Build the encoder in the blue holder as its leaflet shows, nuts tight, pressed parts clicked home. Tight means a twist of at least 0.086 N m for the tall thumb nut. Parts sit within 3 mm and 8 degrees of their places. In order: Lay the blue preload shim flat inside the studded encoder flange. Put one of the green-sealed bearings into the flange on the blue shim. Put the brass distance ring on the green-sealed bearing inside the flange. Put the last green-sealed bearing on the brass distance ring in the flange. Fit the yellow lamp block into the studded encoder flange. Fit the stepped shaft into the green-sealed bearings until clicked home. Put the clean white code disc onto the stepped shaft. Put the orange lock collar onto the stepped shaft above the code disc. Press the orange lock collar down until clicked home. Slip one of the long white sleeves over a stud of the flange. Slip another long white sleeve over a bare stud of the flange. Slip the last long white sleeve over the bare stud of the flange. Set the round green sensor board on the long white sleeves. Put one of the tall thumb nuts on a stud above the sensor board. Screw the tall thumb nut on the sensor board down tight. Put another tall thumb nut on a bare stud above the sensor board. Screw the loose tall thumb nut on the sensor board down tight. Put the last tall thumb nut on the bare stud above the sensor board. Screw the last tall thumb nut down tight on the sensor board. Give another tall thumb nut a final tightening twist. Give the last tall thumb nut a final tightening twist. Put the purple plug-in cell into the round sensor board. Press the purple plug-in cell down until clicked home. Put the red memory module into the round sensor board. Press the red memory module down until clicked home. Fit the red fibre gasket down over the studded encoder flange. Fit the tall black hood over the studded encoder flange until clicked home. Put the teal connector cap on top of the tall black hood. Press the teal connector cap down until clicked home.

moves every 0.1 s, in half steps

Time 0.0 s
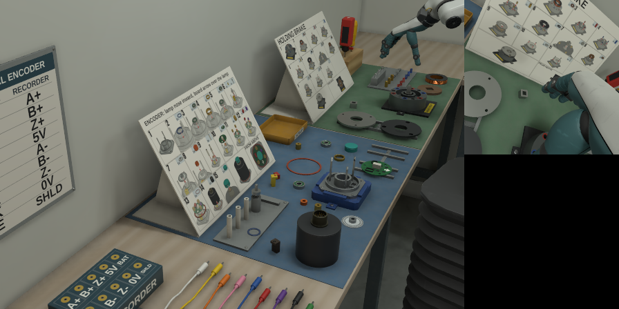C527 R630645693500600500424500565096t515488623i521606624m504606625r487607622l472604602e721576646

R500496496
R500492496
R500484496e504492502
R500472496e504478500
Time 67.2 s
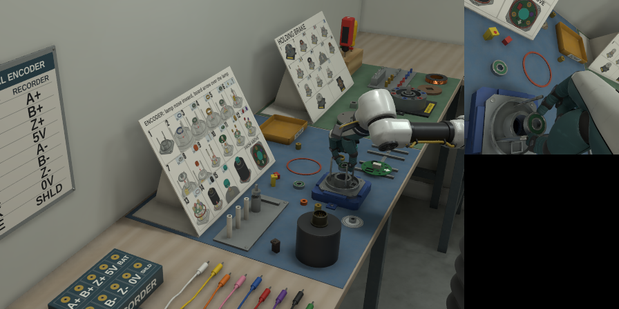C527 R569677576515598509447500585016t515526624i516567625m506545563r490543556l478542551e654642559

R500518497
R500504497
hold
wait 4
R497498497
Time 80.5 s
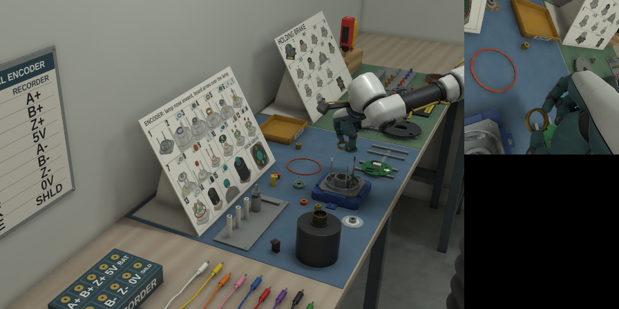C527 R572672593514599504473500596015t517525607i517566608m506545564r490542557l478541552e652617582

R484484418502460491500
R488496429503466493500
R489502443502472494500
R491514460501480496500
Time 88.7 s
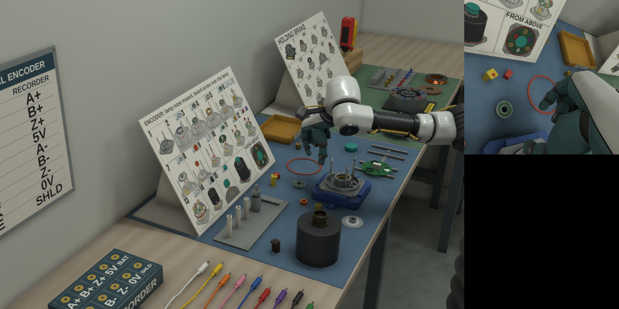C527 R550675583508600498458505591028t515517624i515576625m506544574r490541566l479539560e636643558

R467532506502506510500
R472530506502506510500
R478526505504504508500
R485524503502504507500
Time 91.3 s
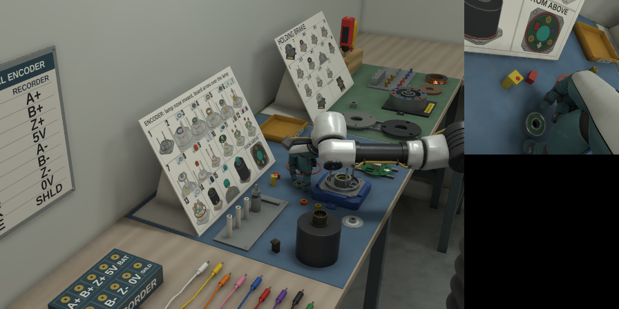C527 R542695585500600500463500593028t515517624i515576625m506544574r490541566l479539560e632649546

hold
hold
Rt500512500i500489500
hold
Rt500508500i500492500
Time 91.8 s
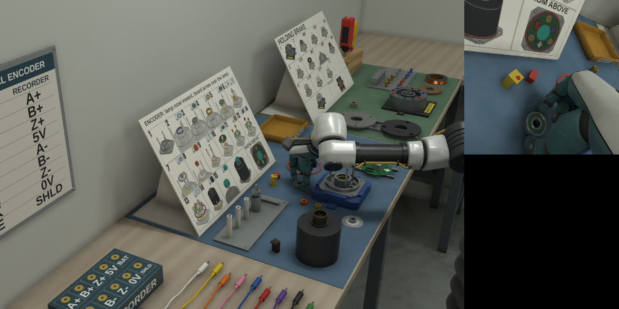C527 R543695586500600500463500593017t515524625i515569625m506544574r490541566l479539560e632649546

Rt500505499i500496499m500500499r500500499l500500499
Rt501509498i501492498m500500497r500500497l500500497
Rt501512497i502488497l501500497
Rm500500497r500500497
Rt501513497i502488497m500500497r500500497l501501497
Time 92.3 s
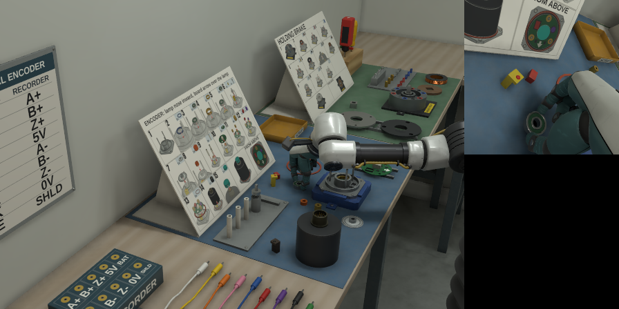C527 R543695586500600500463500593015t515526624i516568625m506544572r490541563l479539557e632649546

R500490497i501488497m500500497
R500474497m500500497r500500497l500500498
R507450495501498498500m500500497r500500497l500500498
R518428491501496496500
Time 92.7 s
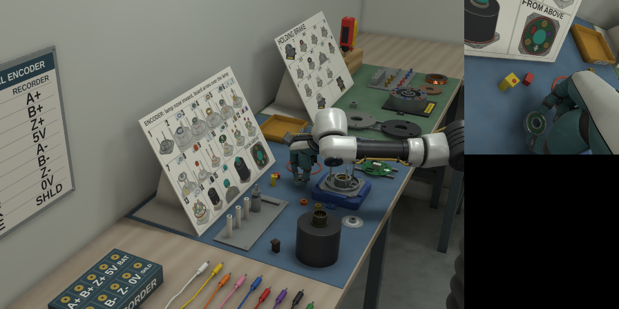C527 R543691585500600500463500593015t515527624i515568625m507544567r490540559l479540554e632648548

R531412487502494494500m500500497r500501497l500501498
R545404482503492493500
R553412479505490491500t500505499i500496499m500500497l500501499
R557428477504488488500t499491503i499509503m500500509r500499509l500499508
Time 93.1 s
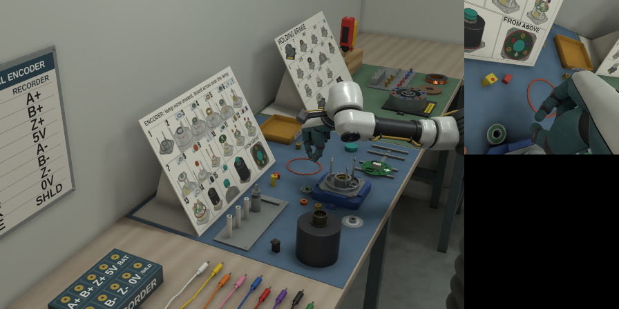C527 R552673582505600503458499591000t516539621i517556622m507544564r490541557l479541552e639643558

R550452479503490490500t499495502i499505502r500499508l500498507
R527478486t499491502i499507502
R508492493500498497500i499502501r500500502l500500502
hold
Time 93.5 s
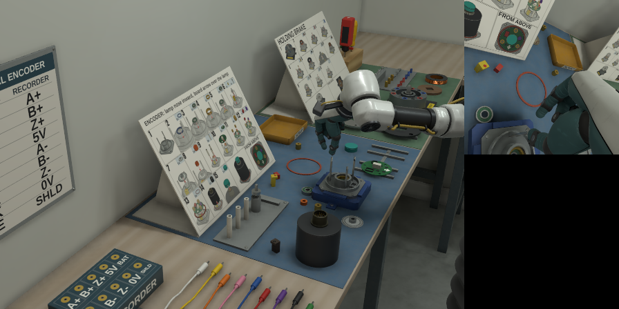C527 R559667580509599505454500589009t515531624i515564625m507544574r490540565l478539559e644639563

Rr500500501
Rt500499500i500501500
R500496497496490492500t500488500i500512500
R499496494492472478500
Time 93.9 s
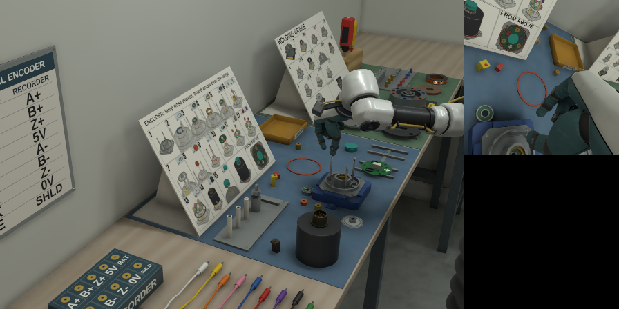C527 R558667580510599504453501588011t515529624i515565626m507544574r490540566l478539560e643638564

R499494494486452466500i500509500
R499496494480434458500
R499494494475424457500
R501494496472420462500
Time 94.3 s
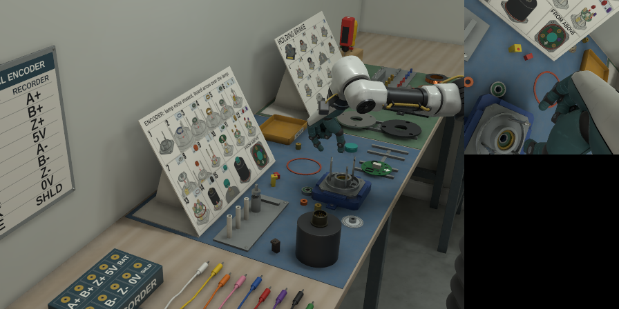C527 R560666579537593502424529558028t515518624i515576626m507544574r490540566l478539560e640629574

R499496494468418469500
R499498494466414478500
R495500493463414488500
R492502494463414498500
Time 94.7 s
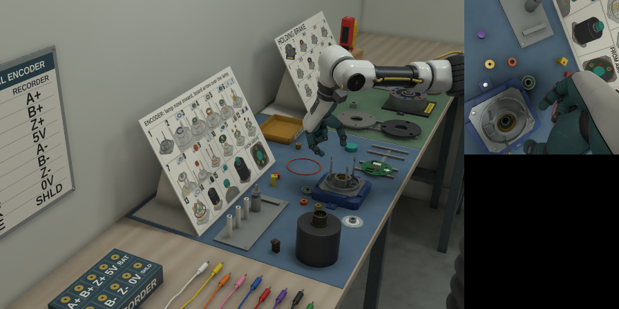C527 R560666579550586509413550497028t515517624i515576626m507544574r490540566l478539560e637617581

R485504493463416508500
R481508495464418520500
R473520496465422531500
R465536495466426542500
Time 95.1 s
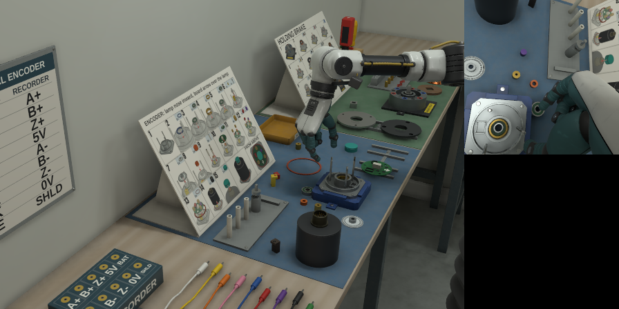C527 R555669578533594511428532438028t515517624i515576626m507544574r490540566l478539560e635613583

R465556495472438544500
R468568498480454541500
R477566497486470530500
R487552497493484518500
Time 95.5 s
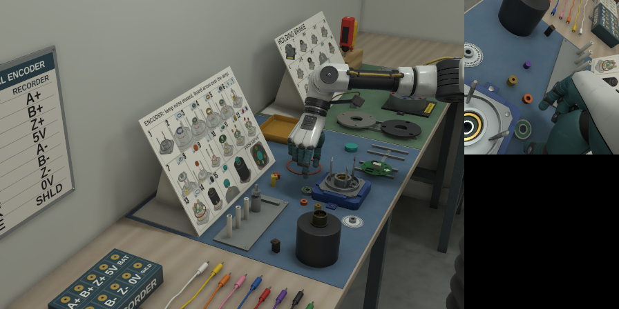C527 R548682578504600501450502413028t515517624i515576626m507544574r490540566l478539560e631622577

R494530498
R500510497500498503500
R501498498
hold
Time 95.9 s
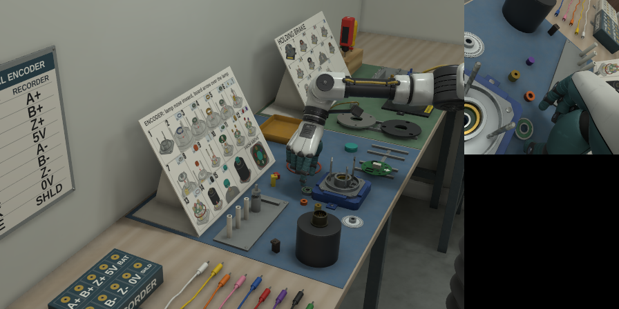C527 R547686578500600500453500412028t515517624i515576626m507544574r490540566l478539560e630625575

hold
R501510498
R503524497
R503532497501502498500
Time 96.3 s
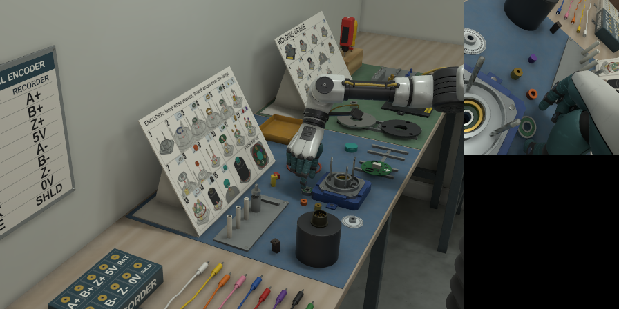C527 R547689578500600500453500412028t515517624i515576626m507544574r490540566l478539560e629626574

R503530500
R503524497
R501516498
hold
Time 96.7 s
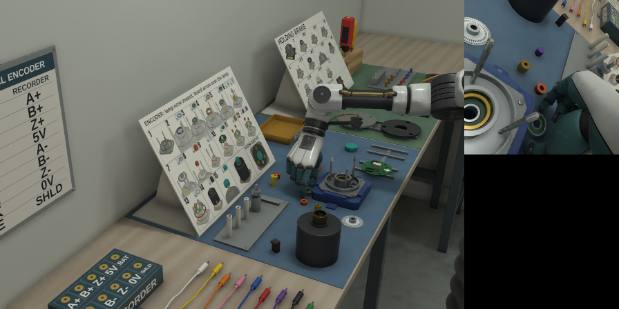C527 R547695578501600500452501412028t515517624i515576626m507544574r490540566l478539560e628629571

hold
hold
Rt500512500i500488500
Rt500504500i500495499
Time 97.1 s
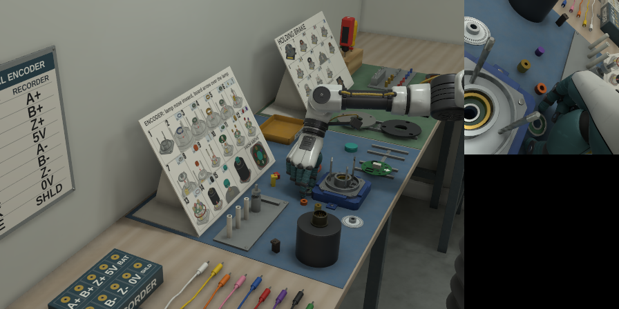C527 R547695578500600500452500412021t515523624i515573626m507544574r490540566l478539560e627629571

Rt501509499i501490498m500500498r500500498l501500498
Rt501513497i502486496m500500497r500500497
Rm500500497l501500497
Rm500500497r500500497
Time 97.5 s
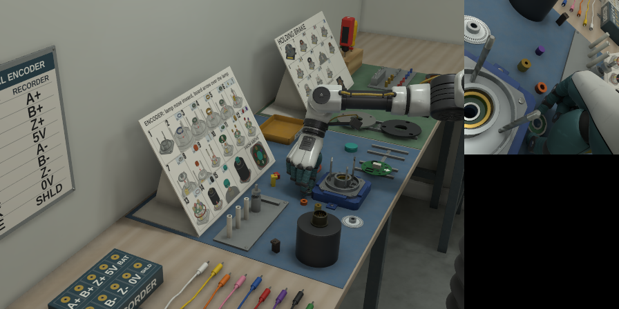C527 R547695578501600500452500412015t515526624i516568624m507544571r490540563l479539557e627629571

Ri501489498m500500497r500500497l501500497
Rm500500497r500500497
R503486497m500500497r500500497l500500498
R503470497m500500497r500500497l500500498
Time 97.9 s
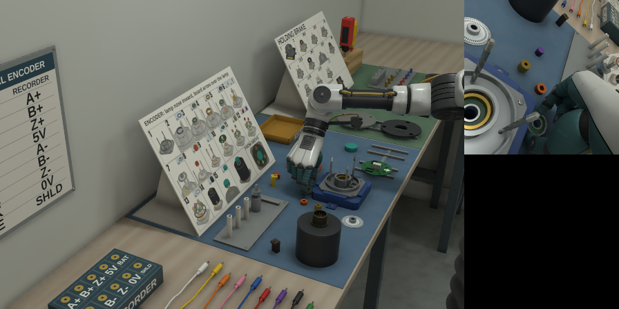C527 R547694578501600500452501412015t515526624i515568625m507544567r491540559l479539554e628629571

R499450502502510501500
R498438506503528503500m500500497r499501498l500501498
R495442509502546504500
R496458512502560504500
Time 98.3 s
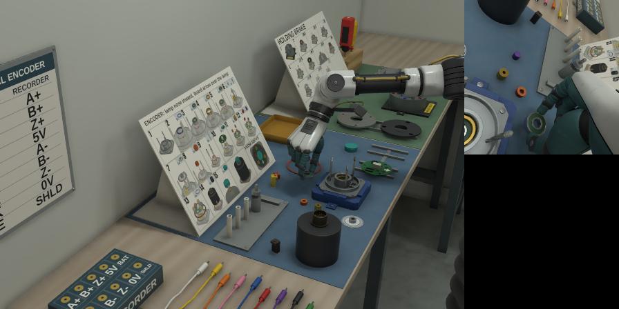C527 R546683580499600502433501426015t515526624i515568625m507544564r490541557l479540552e636620580

R494470513503568505500m500501499r500501499l500501499
R495476509505568504500
R498478506505562504500
R498480506503558503500r500502499l500501499
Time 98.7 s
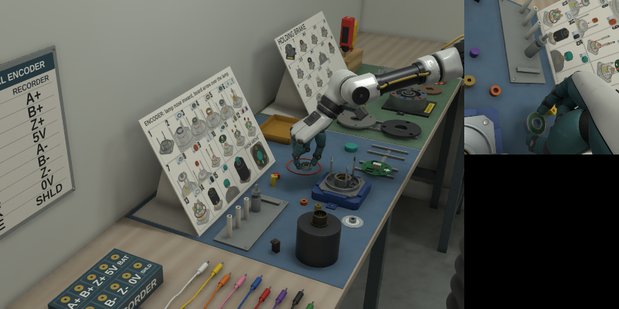C527 R546679582498600506407501464015t515526624i515568625m507545563r490541556l478541551e645608586

R499482504503558503500
R500482503504560501500
R502480504504560501500
R505476504506566502500
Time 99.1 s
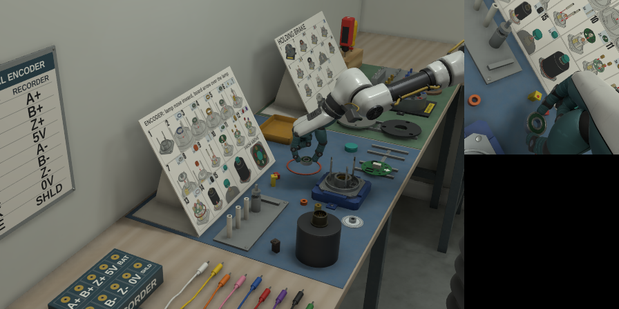C527 R546675584501600509400501505015t515526624i515568625m507545563r490543556l478542551e648609586

R513470503507578501500
R524462499507590498500
R537458492508594496500
R555462480507588495500
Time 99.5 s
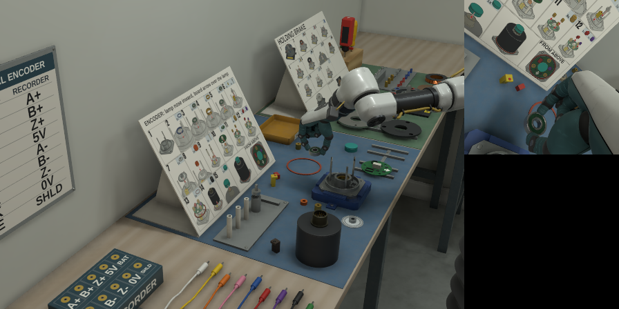C527 R552668583508599511422499563015t515526624i515568625m507545563r490543556l478542551e648625577

R572474468505572494500
R577488465504552495500
R568508467501530496500
R547526476501514496500
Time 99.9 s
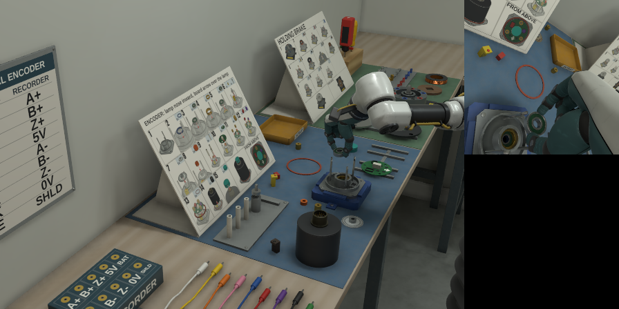C527 R567667577513599509446499584015t515526624i515568625m507545563r490543556l478542551e651635568

R524544486
R508550493
R501548496
R498536496
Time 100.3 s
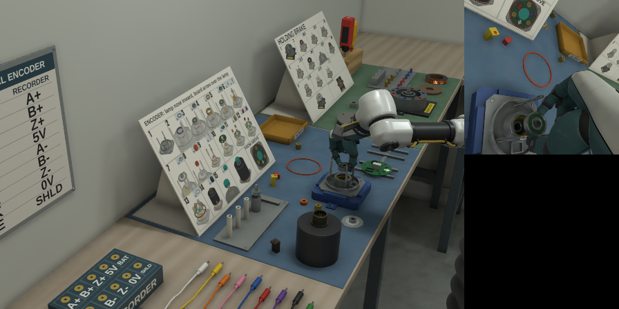C527 R569677576514599509447500585015t515526624i515568625m507545563r490543556l478542551e655642560

hold
R498502499
hold
hold
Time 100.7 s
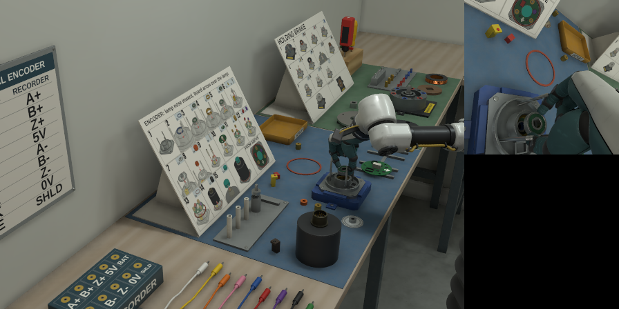C527 R569679576514599509447500585015t515526624i515568625m507545563r490543556l478542551e655643558

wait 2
R498496496
hold
R497498497
R497498497
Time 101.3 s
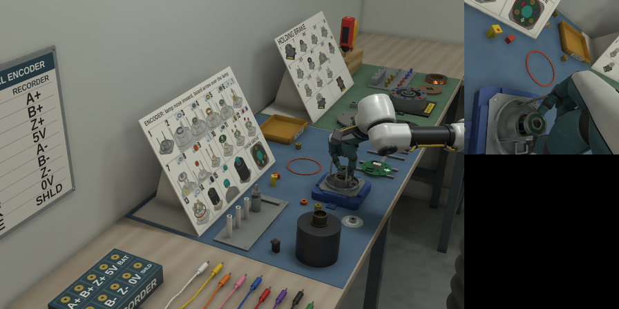C527 R569679576514599509447500585015t515526624i515568625m507545563r490543556l478542551e655643557

hold
hold
R500502497500502500500
R501508498
R501510498
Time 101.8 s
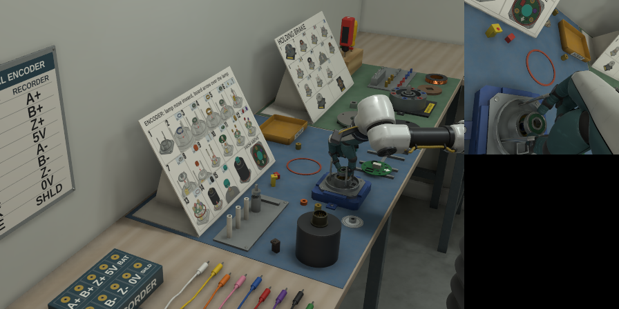C527 R569680576514599509448500585015t515526624i515568625m507545563r490543556l478542551e655644557

R500506497
R500504497
R497502497
R497502497499500504500
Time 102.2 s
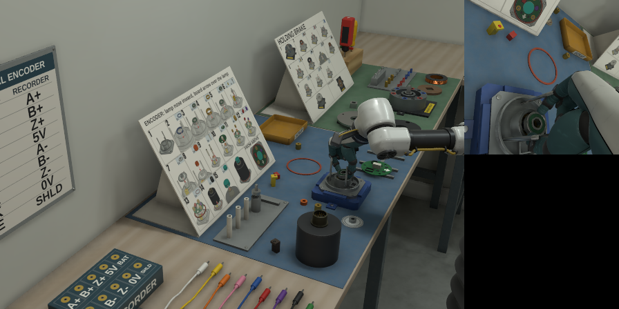C527 R569681576514599509448500585015t515526624i515568625m507545563r490543556l478542551e655644556

R498500496497500507500
R501500498495500509500
R501500498494500511500t500508498i501491498
hold
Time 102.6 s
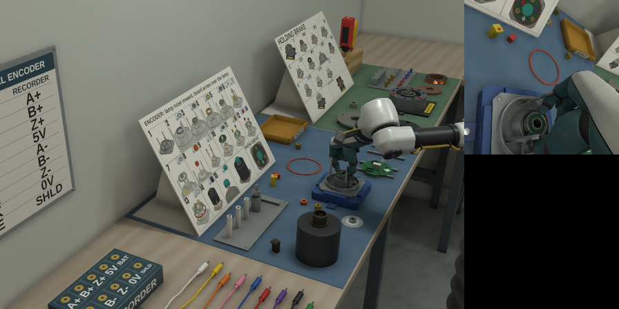C527 R569682576508600506448499585015t515526624i515568625m507545563r490543556l478542551e658641560

Rt500509498
Ri502490498
Rt501511498i502489497
hold
